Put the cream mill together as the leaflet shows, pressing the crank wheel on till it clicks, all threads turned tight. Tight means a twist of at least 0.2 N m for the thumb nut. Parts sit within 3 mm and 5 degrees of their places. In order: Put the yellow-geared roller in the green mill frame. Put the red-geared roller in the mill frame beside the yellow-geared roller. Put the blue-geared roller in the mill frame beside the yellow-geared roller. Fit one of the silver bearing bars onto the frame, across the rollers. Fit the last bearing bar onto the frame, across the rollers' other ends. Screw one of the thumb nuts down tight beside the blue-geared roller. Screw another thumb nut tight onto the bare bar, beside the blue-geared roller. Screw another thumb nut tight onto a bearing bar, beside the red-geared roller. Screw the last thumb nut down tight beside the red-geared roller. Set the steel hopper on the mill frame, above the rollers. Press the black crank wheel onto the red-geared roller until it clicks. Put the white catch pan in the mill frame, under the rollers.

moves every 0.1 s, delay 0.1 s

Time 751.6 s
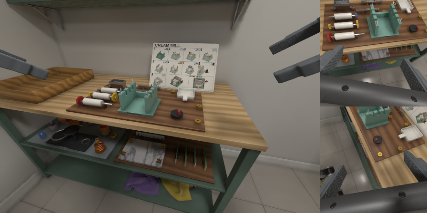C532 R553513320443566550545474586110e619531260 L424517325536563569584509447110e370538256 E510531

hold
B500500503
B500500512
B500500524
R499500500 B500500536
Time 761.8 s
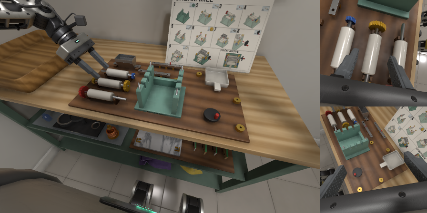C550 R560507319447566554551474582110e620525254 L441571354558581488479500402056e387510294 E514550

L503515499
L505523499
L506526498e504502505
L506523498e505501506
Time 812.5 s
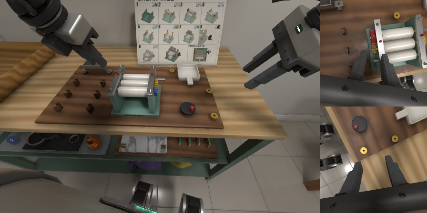C550 R548553318477595521519483597044e613534268 L450546334526587542587498450026e375523279 E514550

R488548498490492487500 L477478498515536488500
R489545498490492488500e484508519 L478479497513535487500
R490542498490493489500e484499518 L480481496510532488500
R493531499493495491500e487498514 L485485496508524490500e499511489
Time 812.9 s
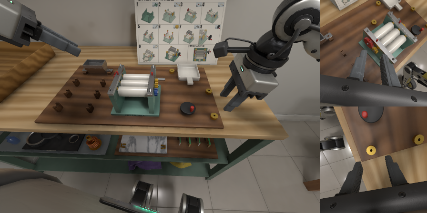C550 R543574317494600504505496600044e605537277 L440537333562570535550498413026e370532261 E514550

R496519499496497494500e491501509 L491490497505515493500
R498509499 L496495498502508497500
R499503500 L499499500
R500500500500500500500 L500501500500500500500
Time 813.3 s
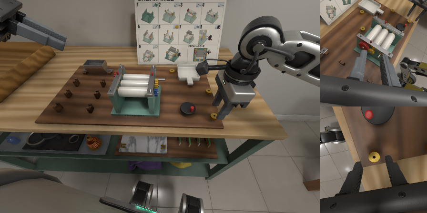C550 R542580316500600500502500600044e603537279 L437534332571564528537500407026e370534260 E514550

hold
L500500500
R500501500
R500505501
R500510501
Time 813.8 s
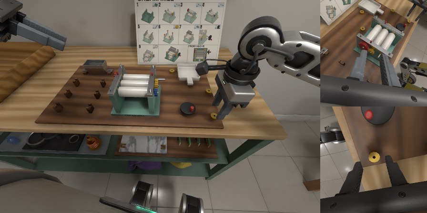C550 R542580316500600500502500600044e603538279 L437534332571564528537500407026e370534260 E514550

R500515500
R500518500500499500500
R500514500
R500508501
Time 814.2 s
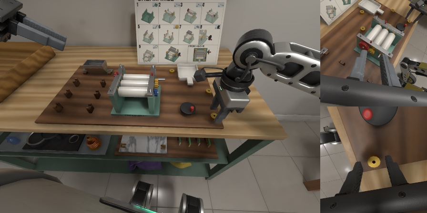C550 R542587316500600500501500600044e603541278 L437534332571564528537500407026e370534260 E514550

R500504500
hold
hold
R500500500500500500460
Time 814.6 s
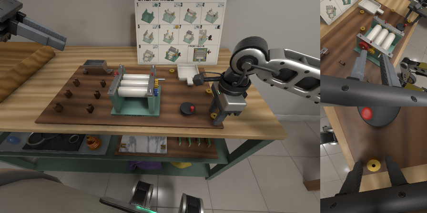C550 R542588316500600500501500600044e603541278 L437534332571564528537500407026e370534260 E514550

R500500500500500500460
R500500500500500500471
hold
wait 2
R500494500
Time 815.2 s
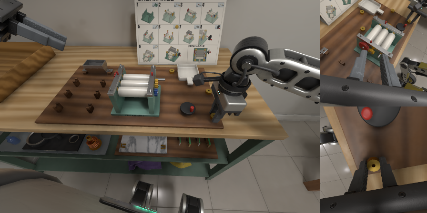C550 R542588316500600500501500600024e603541278 L437534332571564528537500407026e370534260 E514550

R499488500
R494480501500495500500
R487473502500489500500
R475469503500479500500e484478517
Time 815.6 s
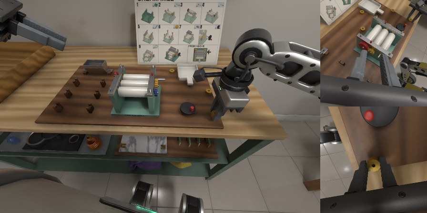C550 R540581317500600500496500600024e600537281 L437534332571564528537500407026e370534260 E514550

R465470504500469500500e474471523
R457471504500462500500e467472524
R454472505500460500500e463471522
R453473506500459501500e461474519
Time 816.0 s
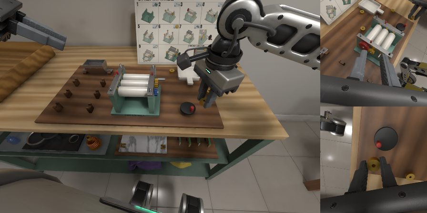C550 R524568318500600500449500586024e586525291 L437534332571564528537500407026e370535260 E514550

R452474505500458501500e459473515
R452475505500458500500e456474512
R453478505500458500500
R457487505500462501500
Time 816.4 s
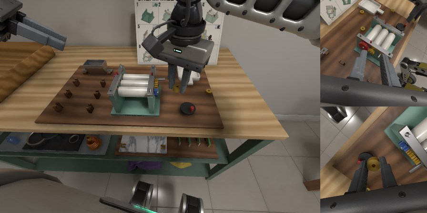C550 R503557320500600499408501538024e566514296 L437534332571564528537500407026e370534260 E514550

R465496504500469501500
R477503503501479500500
R488506501501489500500
R496505500
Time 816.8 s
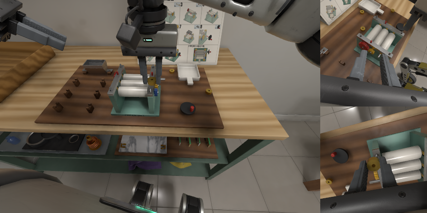C550 R489555321500600500400500498024e555515298 L437534332571564528537500407026e370534260 E514550

R500502501500499500500
R500500500
hold
hold
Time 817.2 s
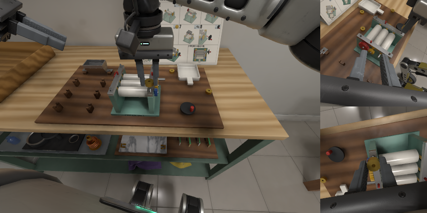C550 R488556321500600500400500496024e555515298 L437534332571564528537500407026e370534260 E514550

hold
R501504500500500501500
R501509499
R500512499
R499511500
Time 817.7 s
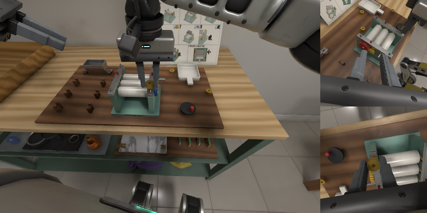C550 R489559321499600500400499496024e556517298 L437534332571564528537500407026e370534260 E514550

R500507500
hold
hold
R500501499500524500500
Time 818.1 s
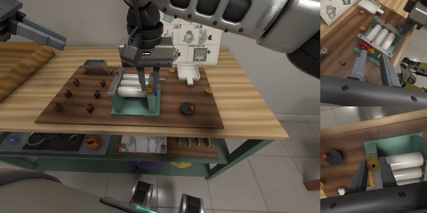C550 R489561321500600500400500496023e556518298 L437534332571564528537500407026e370534260 E514550

R500501499500547500500
R500501500500555500500
R500501500500556500500
R500501500500556501500
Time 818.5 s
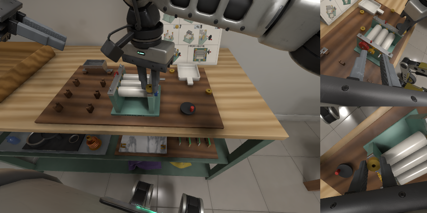C550 R489561321500600500426500568023e556516298 L437534332571564528537500407026e370534260 E514550

R500501499500556501500
R500501499500556500500
R500501499500556500500
R500501499499556500500
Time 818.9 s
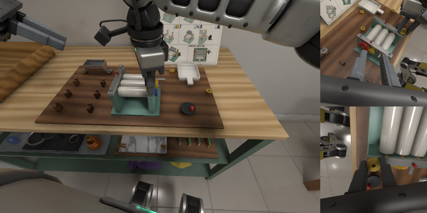C550 R489561321500600501503499600023e557514298 L437534332571564528537500407026e370534260 E514550

R500501499499555500500
R500501499500555500500
R500500499500556500500
R500500499499556500500
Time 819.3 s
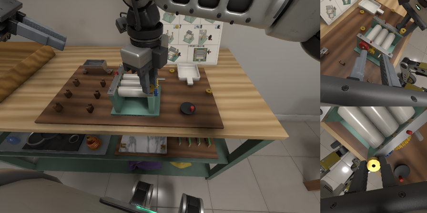C550 R489561321500600501577500564023e557511297 L437534332571564528537500407026e370534260 E514550

R500500499499556500500
R500500499500556500500
R500500499500556500500
R500500499499556500500
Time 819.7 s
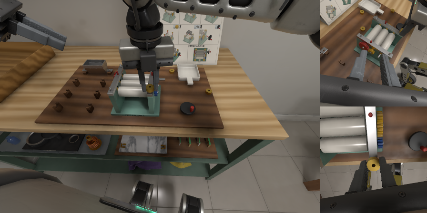C550 R489561321500600500599500484022e556508296 L437534332571564528537500407026e370534260 E514550

R500500499499556500500
R500500499500555500500
R500500499500555500500
R500500499499556500500
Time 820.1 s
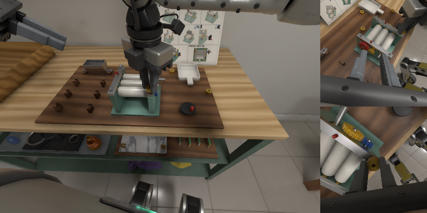C550 R489561321500600500562500421022e556504295 L437534332571564528537500407026e370534260 E514550

R500500499499552500500
R500500499499532500500
R500500499499507500510
R500500499500478500509
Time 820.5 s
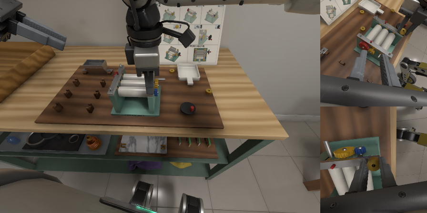C550 R489561321500600500507500400022e555502294 L437534332571564528537500407026e370534260 E514550

R500500499500455500500
R500500500499445500500
R500500501500443500500
R500500501500444500500
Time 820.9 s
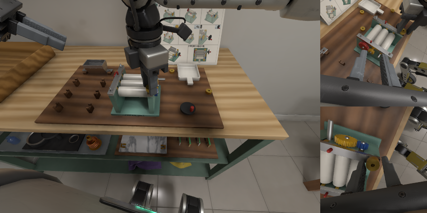C550 R489561321500600500567499426031e556506295 L437534332571564528537500407026e370534260 E514550

R501500500500444500500
R500500500500443500500
R500500500500443500500
R499500500500444500500
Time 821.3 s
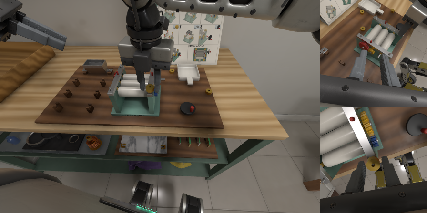C550 R489561321500600500599500514031e556509297 L437534332571564528537500407026e370534260 E514550

R500500500500444500500
R500500500500443500500
R500500500500443500500
R500500501500444501500
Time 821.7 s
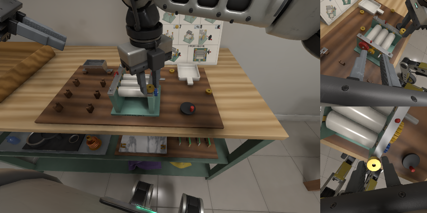C550 R489561321500600500563500578031e556512297 L437534332571564528537500407026e370534260 E514550

R500501500500444501500
R500500500500444500500
R500500500500443500500
R499500500500443500500
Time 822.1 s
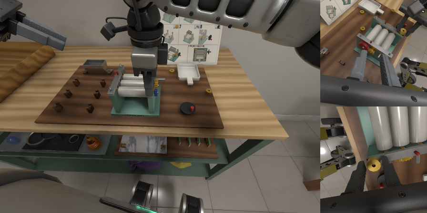C550 R489561321500600500482500598031e557515298 L437534332571564528537500407026e370534260 E514550

R500500500501444500500
R500500500500444500500
R500500500500444500500
R500500500500443500500
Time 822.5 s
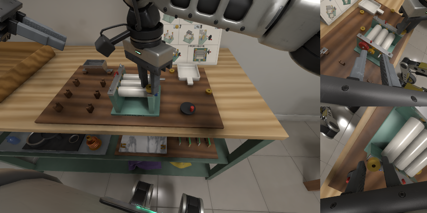C550 R489561321499600500409500540031e556517298 L437534332571564528537500407026e370534260 E514550

R500500500500443500500
R500500500500444500500
R500500500500448500500
R500500500500467500500
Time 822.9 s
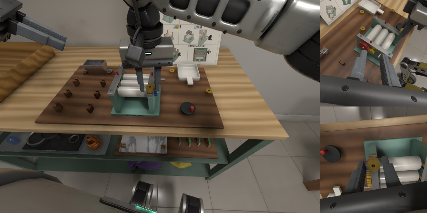C550 R489561321500600499405500467031e556519298 L437534332571564528537500407026e370534260 E514550

hold
hold
R500500501500500500500
hold
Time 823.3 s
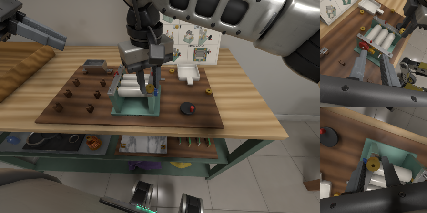C550 R489561321500600499414499450031e556519299 L437534332571564528537500407026e370534260 E514550

R500500500
R500500500500504500469
R500500500500524500500
R500500500500546500500
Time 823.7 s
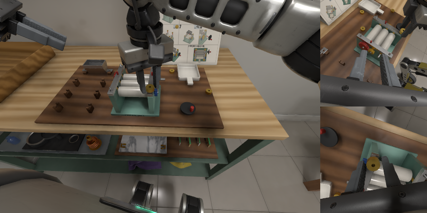C550 R489561322500600499410500456024e556519298 L437534332571564528537500407026e370534260 E514550

R500500500500555500500
R500500500500556500500
R500500500500557500500
R499500500500557500500
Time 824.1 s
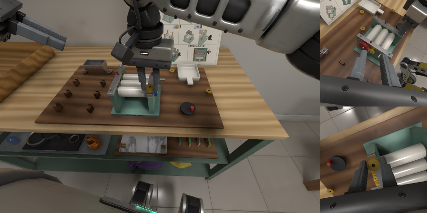C550 R489561322500600500407500536024e556517298 L437534332571564528537500407026e370534260 E514550

R499500500500556500500
R499500500500556500500
R499500500500557500500
R499500500500557500500
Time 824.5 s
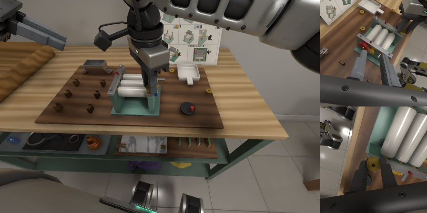C550 R489561322500600500467500594024e557515298 L437534332571564528537500407026e370534260 E514550

R499501500500557500500
R499501500500556500500
R499501500500556500500
R499501501500557500500
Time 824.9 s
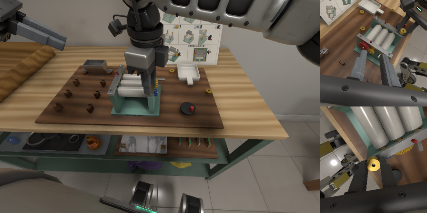C550 R489561321500600501550499586024e557513297 L437534332571564528537500407026e370534260 E514550

R499501501500557500500
R499501501500557500500e499490497
R499501501500556500500
R500501501500556500500
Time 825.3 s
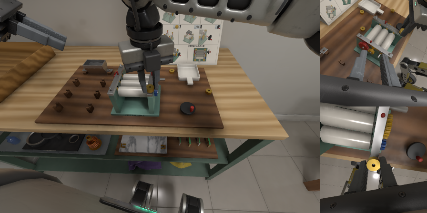C550 R489561321501600500599499517024e556509296 L437534332571564528537500407026e370534260 E514550

R500501501500557500500
R500501501500557500500
R500501501500557500500
R500501501500557500500
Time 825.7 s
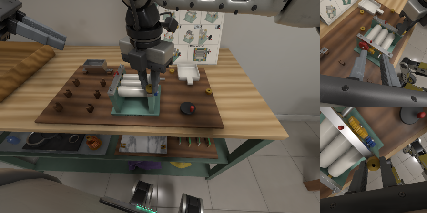C550 R489561321501600500577499436024e556505295 L437534332571564528537500407026e370534260 E514550

R500501500500557500500
R500501500500553500500
R500501500500532500500
R500501500500507500510
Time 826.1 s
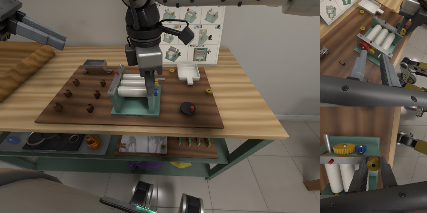C550 R489561322500600500508500400024e555501294 L437534332571564528537500407026e370534260 E514550

R500501500500478500507
R500500500500454500500
R500499500500445500500
R501500500500444500500
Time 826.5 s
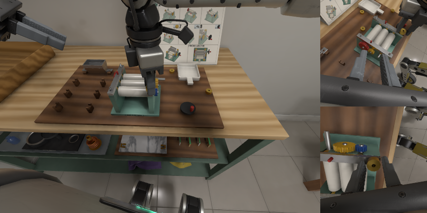C550 R489561321501600500549499413031e555504295 L437534332571564528537500407026e370534260 E514550

R500500500500444501500
R500500500500443500500
R500500500500443500500
R500500500500444500500
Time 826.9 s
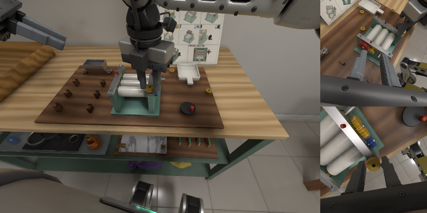C550 R489561321501600500598499481031e556508296 L437534332571564528537500407026e370534260 E514550

R500500501500444500500
R500500500500443500500
R499500500500443501500
R500501500500444500500
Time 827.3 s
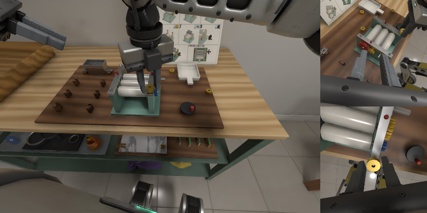C550 R489561322500600500578500562031e556512297 L437534332571564528537500407026e370534260 E514550

R500500500501444500500
R499500500500444500500
R500500500500444500500
R500500500500443500500
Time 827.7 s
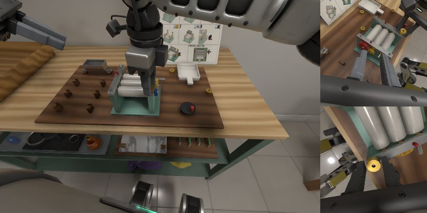C550 R488561322500600500504500600031e556514298 L437534332571564528537500407026e370534260 E514550

R500500500500443500500
R500500500500444500500
R500500500500444500500
R500500500500443500500
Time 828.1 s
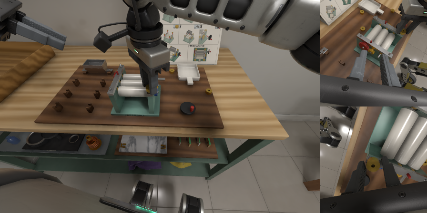C550 R489561322500600500420500560031e556517298 L437534332571564528537500407026e370534260 E514550

R500500500500443500500
R500500500500444500500
R500500500500444500500
R500500500500448500500
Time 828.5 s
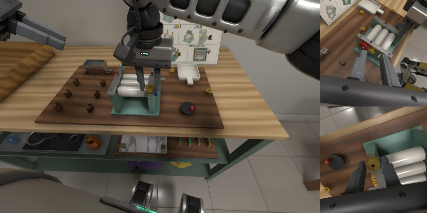C550 R489561322499600500401499489031e556519298 L437534332571564528537500407026e370534260 E514550

R500500500500468500500
R500500500500489500500
R500500500500498500500
hold
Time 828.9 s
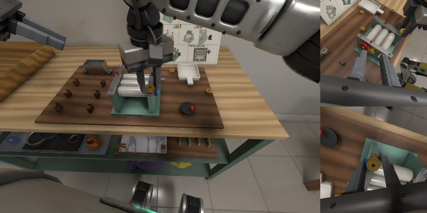C550 R489561322500600500413499451031e556519299 L437534332571564528537500407026e370534260 E514550

R500500500500504500469
R500500500500524500500
R500500500500545500500
R500500500500555500500
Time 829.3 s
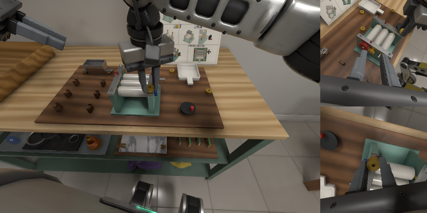C550 R489561322500600500403500474022e556518298 L437534332571564528537500407026e370534260 E514550

R500501500500557500500
R500501500500556500500
R499501500500556500500
R499501500500557500500
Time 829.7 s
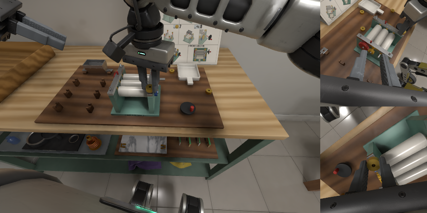C550 R489561322500600500417500556022e556517298 L437534332571564528537500407026e370534260 E514550

R499501500500557500500
R499501500500556500500
R499501500500556500500
R499501500500556500500
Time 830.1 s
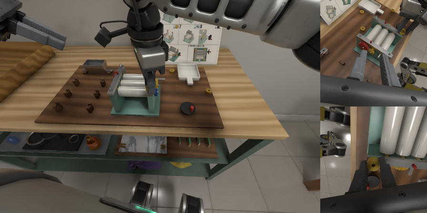C550 R489561322500600501489499599022e557514298 L437534332571564528537500407026e370534260 E514550

R499501500500556500500
R499501500500557500500
R499501501500557500500
R499501501500556500500
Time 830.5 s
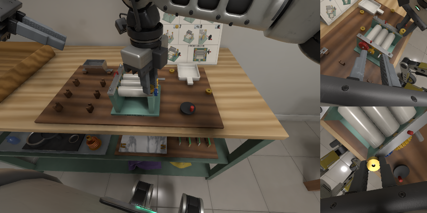C550 R489561321500600500576499565022e556512297 L437534332571564528537500407026e370534260 E514550

R499501501500556500500
R500501501500557500500
R500501501500557500500
R500501501500556500500
